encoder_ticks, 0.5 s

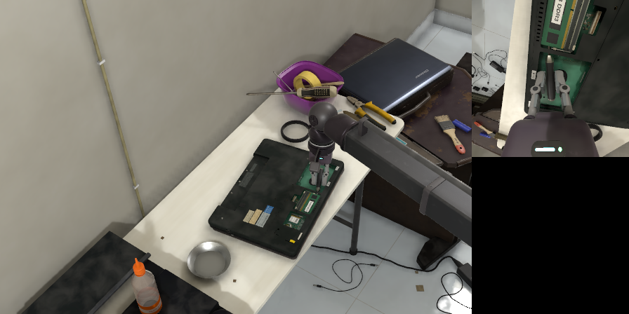R joints -31 189 220 10 -98 53, 773 470 30, -21 8 -97, 36 93 0, 14. Torso joints 280. Camera -341 764 1292, 70 -5 -71, -14 -99 -7
1698,189,220,2166,932,2647,14,280

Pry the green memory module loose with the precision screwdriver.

1703,191,222,2188,920,2656,0,280
